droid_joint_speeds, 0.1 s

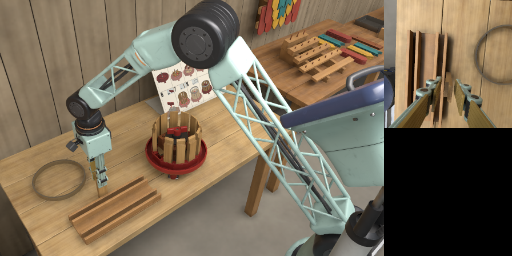R joints -25 39 97 0 44 -61, 755 340 126, 0 0 -100, 100 -7 0, 32. Torso joints 23. Base. Camera -66 687 1096, 55 -53 -64, -66 -75 6

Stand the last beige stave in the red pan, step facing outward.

[0.00, 0.00, -0.01, 0.00, 0.01, 0.00, 1.00, 0.000, 0.000, 0.000, 0.00]
